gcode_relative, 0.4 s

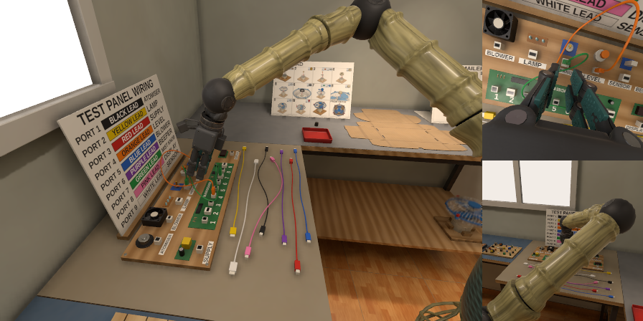R 829 -263 73, 32 4 -95, 1 -100 -4, 22. Camera 600 305 462, 15 -85 -51, -98 -17 0

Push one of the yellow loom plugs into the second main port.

G91 G1 X-37.4 Y1.7 Z45.9 A9.9 B14.4 C-10.9 S22.1
